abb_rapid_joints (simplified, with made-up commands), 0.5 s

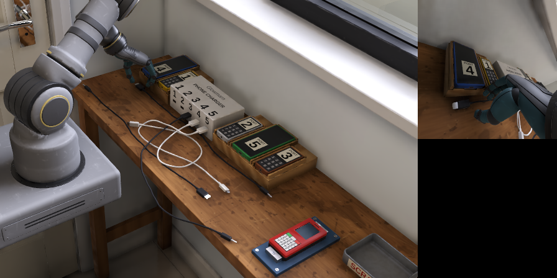R joints -10 51 49 101 97 -77 -35, 433 257 844, 10 4 -99, 69 -72 4, 33, tips 12 17 104, 18 62 105, 3 62 105. Torso joints 530. Base. Camera -267 -941 1689, 50 63 -60, 81 -59 5
MoveAbsJ [-10.2,50.8,49.4,101.1,97.4,-77.0,-35.1], v10, fine, tool0;
g_MoveTo 32.6;
Set_thumb [12.5,17.0,104.1];
Set_index [17.7,61.9,105.0];
Set_middle [3.2,62.4,105.3];
Set_torso [530.3];
Set_base [0.0,0.0,0.0];

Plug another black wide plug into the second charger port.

MoveAbsJ [-17.5,57.6,46.0,86.9,105.8,-88.8,-21.0], v150, fine, tool0;
g_MoveTo 33.0;
Set_thumb [12.6,16.6,104.1];
Set_index [17.6,62.1,105.0];
Set_middle [3.2,62.5,105.3];
Set_base [0.1,0.0,0.0];
